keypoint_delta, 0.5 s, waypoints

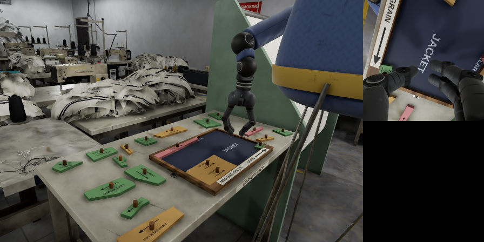R 253 343 889, -2 100 -1, -93 -1 37, 20, tips 0 -22 177, 15 21 178, -15 20 178. Base. Camera 427, 2 33 94, 100 -5 0

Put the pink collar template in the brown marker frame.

R611500649506500497502501509t500500499i500500500m500500500 B500500500
